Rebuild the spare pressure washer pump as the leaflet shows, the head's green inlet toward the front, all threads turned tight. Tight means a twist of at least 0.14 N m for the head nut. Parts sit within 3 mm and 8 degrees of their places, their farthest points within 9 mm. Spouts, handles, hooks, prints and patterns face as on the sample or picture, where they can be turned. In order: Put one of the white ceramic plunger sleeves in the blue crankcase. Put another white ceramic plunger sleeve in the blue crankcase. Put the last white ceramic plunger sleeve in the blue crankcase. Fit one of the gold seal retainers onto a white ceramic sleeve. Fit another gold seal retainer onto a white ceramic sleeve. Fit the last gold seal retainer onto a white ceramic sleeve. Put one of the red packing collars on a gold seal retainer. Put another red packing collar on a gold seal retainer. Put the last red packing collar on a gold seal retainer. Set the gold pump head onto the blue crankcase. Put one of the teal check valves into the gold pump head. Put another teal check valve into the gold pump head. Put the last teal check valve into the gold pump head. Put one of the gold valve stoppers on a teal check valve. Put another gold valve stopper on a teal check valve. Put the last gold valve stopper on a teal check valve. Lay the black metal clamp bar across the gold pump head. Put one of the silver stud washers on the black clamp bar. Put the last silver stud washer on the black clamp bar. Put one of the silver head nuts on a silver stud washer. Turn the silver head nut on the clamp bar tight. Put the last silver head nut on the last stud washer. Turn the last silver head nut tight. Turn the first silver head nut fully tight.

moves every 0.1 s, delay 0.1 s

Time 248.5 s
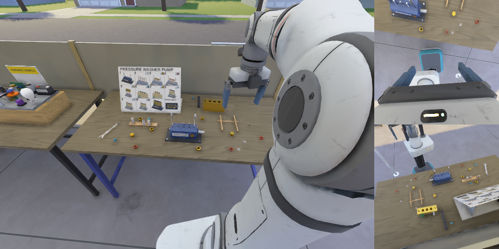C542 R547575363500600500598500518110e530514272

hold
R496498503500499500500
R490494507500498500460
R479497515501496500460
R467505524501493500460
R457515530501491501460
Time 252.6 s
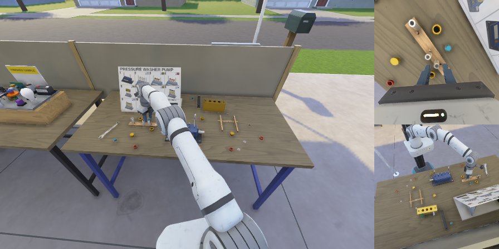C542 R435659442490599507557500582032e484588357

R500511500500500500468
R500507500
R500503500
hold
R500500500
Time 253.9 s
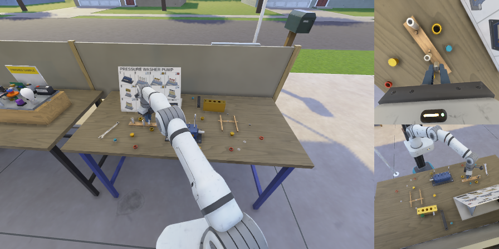C542 R435657442490599507557500582014e485585356

R526450491500494500500
R535454487500493500500
R543459485500491500500
R546464484499490499500
R549469483499489499500
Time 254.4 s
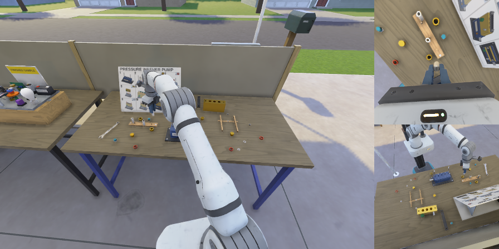C542 R451635436489599506547500588014e496560349

R550472482500489499500
R552475481500489500500
R553479481500488500500
R555484481499488500500
R556488480499488499500
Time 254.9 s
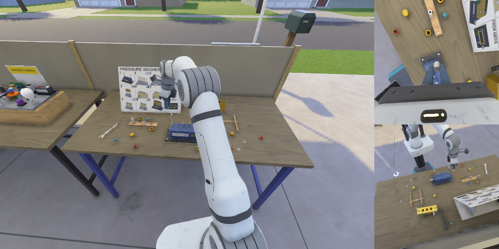C542 R476623427488599504528500596014e511541338

R555496480500488499500
R552506481500488500500
R542518485500491500500
R529526490499494500500
R514526495
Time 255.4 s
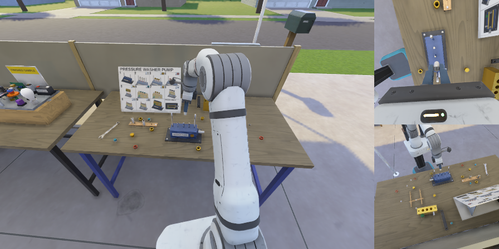C542 R500625418487599502510500599014e521535332

R505521498500499499500
R501511500
hold
hold
R500509501
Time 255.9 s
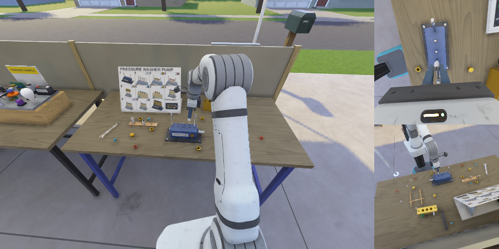C542 R503632417488599501509500600014e521536333

R499517501
R499518501
R500512500
R500510499
R500514499
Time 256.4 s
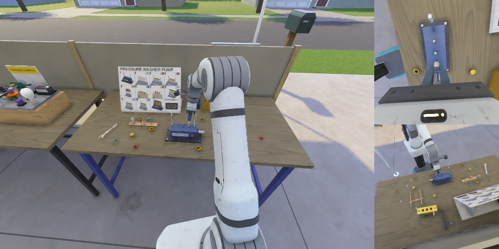C542 R503638418488599501509500600014e521538336

R499517500
R500517500
R500515500
R500513500
hold
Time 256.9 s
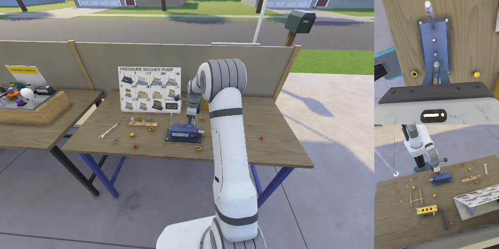C542 R503645418488599501509500600014e520540338

R500503499
hold
hold
R500504500
R500505500
hold
hold
R500506500
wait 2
R500503500
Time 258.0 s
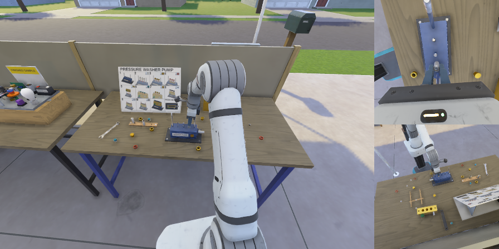C542 R503647418488599501509500600014e520541339

R500500500
hold
R500500500500500500510
R500500499500500500508
hold
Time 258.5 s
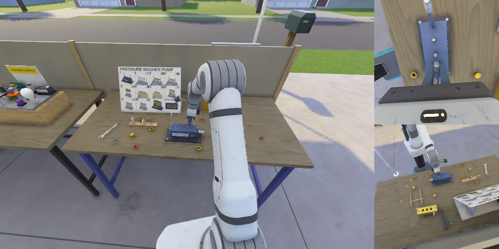C542 R503647418488599501509500600022e520541339

R500499500
hold
hold
hold
R500489500
R499476500
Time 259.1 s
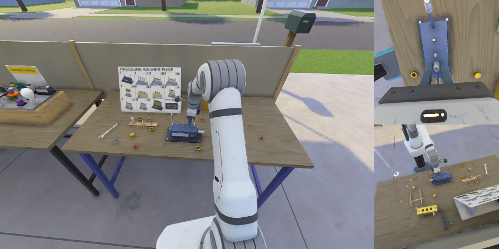C542 R503646418488599501509500600022e521540338

R495460502500501501500
R488453504500503501509
R473455508500506502500
R459463512501509504500
R447477515501512505500
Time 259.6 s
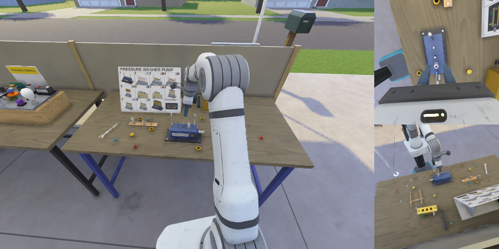C542 R495627420486599502514500599031e519536334

R443488517501513505500
R440498518501513505500
R440504518502514506500
R441509518502514506500
R442511518503514506500
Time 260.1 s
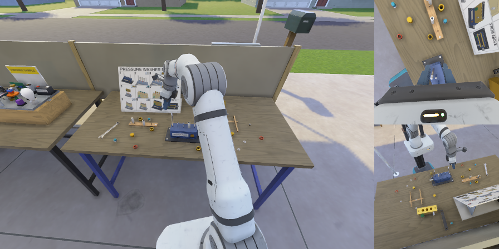C542 R464624429478597509539500592031e506544339

R442514518503513505500
R443517518503513505500
R444520518503513505500
R445522518503513505500
R445523517504513505500
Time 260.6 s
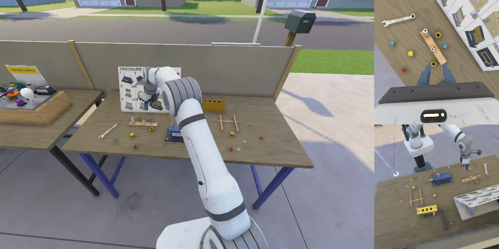C542 R436632438474595519558500581031e492559346

R446526516504513504500
R449529516504512504500
R452532516504511504500
R459534514503510503500
R468534511503508502500
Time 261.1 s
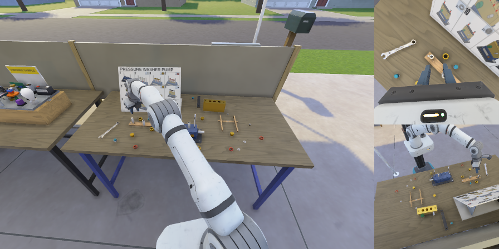C542 R413645446473592529573500569031e480577351

R482529507
R492521503
R499510501
R500504500500500501500
hold
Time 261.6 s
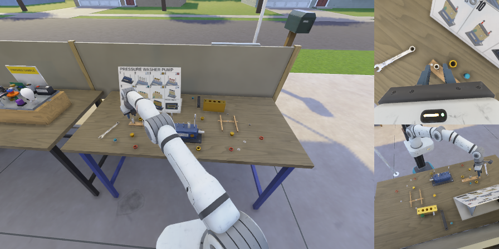C542 R406656448473591532576500565031e474594353

hold
hold
R500507500
R500514500
R500518499
R500515499500500500469
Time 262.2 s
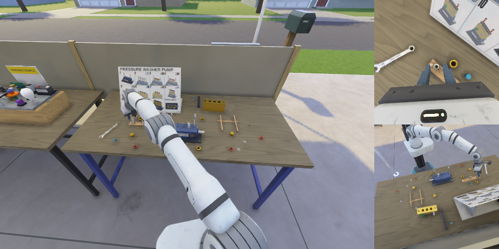C542 R406659448473591532576500565031e474595353

R500508499
R500504500
hold
hold
hold
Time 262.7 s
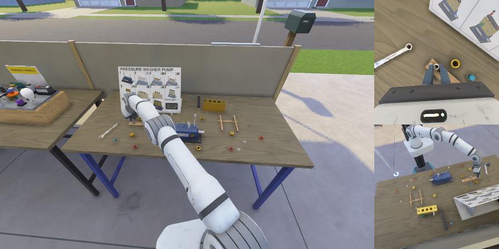C542 R406663448472591532576500565014e474596353

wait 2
R500490500
R501479500
R503468499
R508465497500498500500
R518462494500495500500
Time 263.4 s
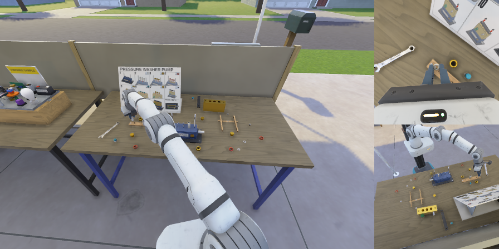C542 R407656448472591532576500565014e475592353

R530461490500491500500
R540462486500489500500
R544465485500488499500
R545468484499487499500
R546470484499487499500
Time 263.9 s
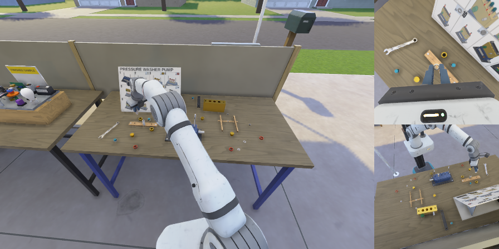C542 R421638443468590529566500575014e486566347

R548472483499487500500
R549474483500486500500
R550476483500486500500
R550477483500486500500
R550479482499486500500
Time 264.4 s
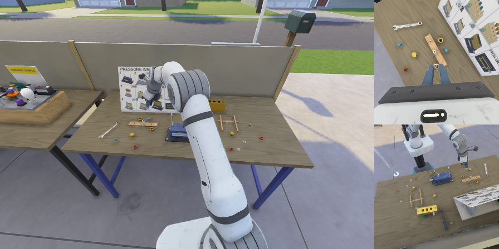C542 R448623433462590520545500589014e504544338

R551481482499485499500
R553485482500485499500
R553489482500485500500
R552497481500486500500
R548506483499487499500
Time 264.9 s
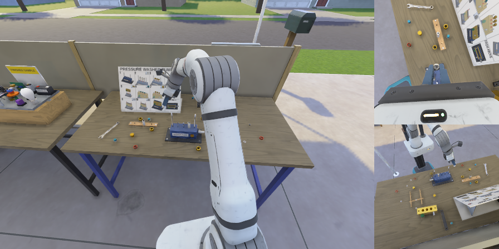C542 R473615424458590509521500598014e518535332

R535519487499490499500
R521530493500493500500
R509539497500497500500
R503540499
R501533499
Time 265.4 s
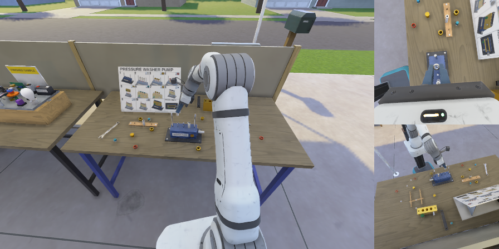C542 R486628419458590504508500600014e522537335

R500523500
R500511500
hold
hold
hold
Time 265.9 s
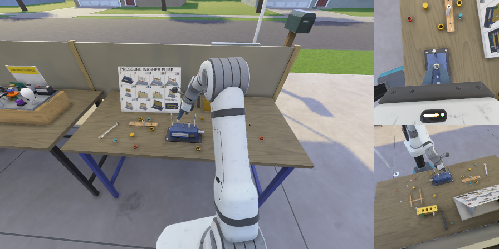C542 R486636419458591504509500600014e521539337

R499500500
R499501500
R499504500
R500506499
R500510499
R500513500
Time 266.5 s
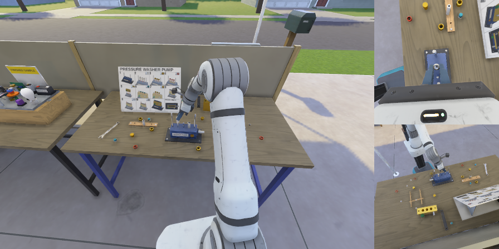C542 R486637419458591504509500600014e521539337

R500517500
R500518500
R500516499
R500512500
R500507500
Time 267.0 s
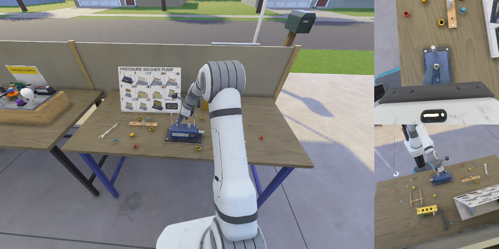C542 R486646419458591504509500600014e521542340

hold
hold
R500501500500500500510
R500501500500500500508
hold
hold
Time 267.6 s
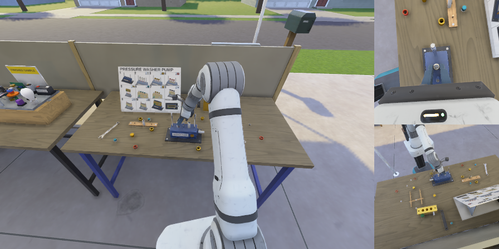C542 R486647419457590504509500600022e521542341

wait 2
R500489500
R500476500
R499459501
R495450502500500499500
R485449505500502498500
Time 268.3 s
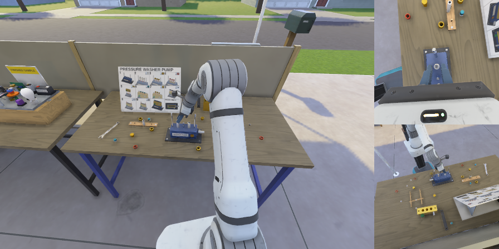C542 R486636419458590504509500600022e521538336

R474456509499503497509
R460472515499505496500
R451489519499506495500
R446505520499506495500
R446514520499506495500
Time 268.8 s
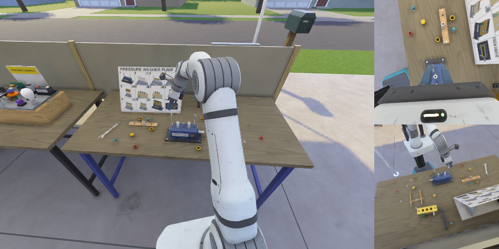C542 R469621426464593506516500599022e511541338

R448522519499506495500
R449527519499506495500
R452531517499506495500
R454534517499506495500
R456538516500506496500
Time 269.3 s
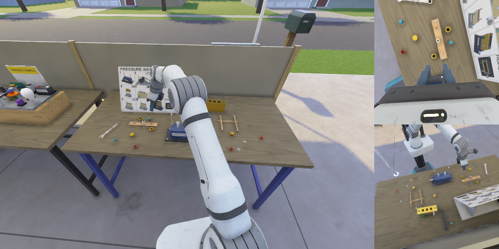C542 R444633435474596506526501597031e494562349

R459541515500505496500
R467541512500504497500
R476539508499503498500
R487531505
R495522502
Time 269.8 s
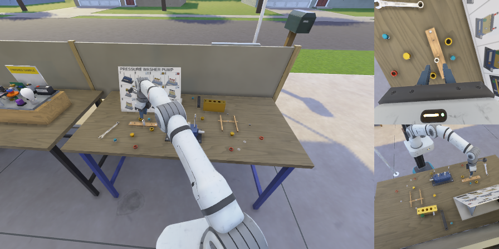C542 R427653441480598507533500594031e483588357

R499510501
R500503500
hold
hold
hold
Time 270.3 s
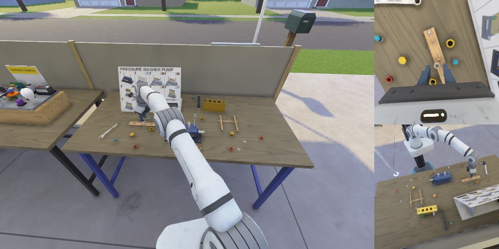C542 R426657442480598507533500594031e483590357

hold
R500506500
R500512500
R500515500
R500513500500500500469
R500508500
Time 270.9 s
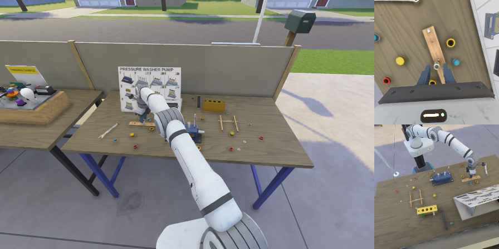C542 R426661442480598507533500594031e483591357

R500504500
hold
hold
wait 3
R500490500
R501478500
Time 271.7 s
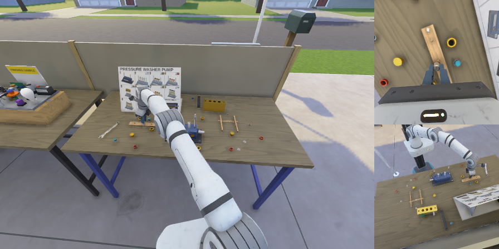C542 R426663442480598507533500594014e482592357

R506462498
R512455496500499499500
R522450493500498500500
R530453490500496500500
R537457487500496500500
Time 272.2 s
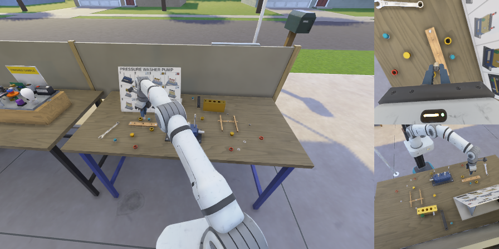C542 R433643440480598507532500595014e488573353

R541461486500496499500
R543465485499495499500
R546467485499495500500
R548471484500495500500
R550474484500495500500
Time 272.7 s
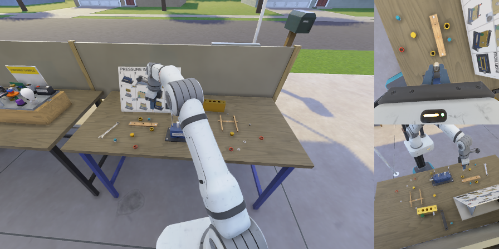C542 R454625433480598505524500597014e501551344

R551479483500494500500
R552484482499494500500
R554492482499494499500
R553500482500494499500
R548515484500495499500
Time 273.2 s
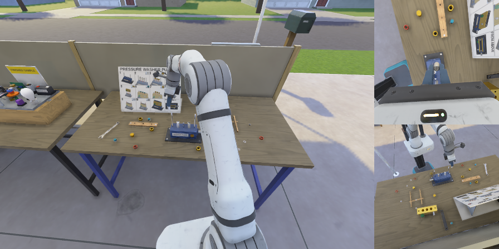C542 R479617424479598503514500599014e515537334

R540527486500496500500
R527536491499497500500
R516538495
R506531498500499499500
R502522499
